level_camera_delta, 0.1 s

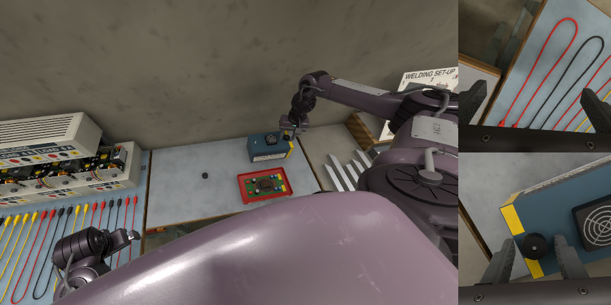R 273 629 480, 0 100 0, -99 0 12, 46. L -356 615 24, -18 98 3, -83 -13 -55, 110. Base. Camera 747, 0 85 53, 100 0 0

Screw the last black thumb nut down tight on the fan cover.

R498478499501495500500 L500500500500500500500 B500500500
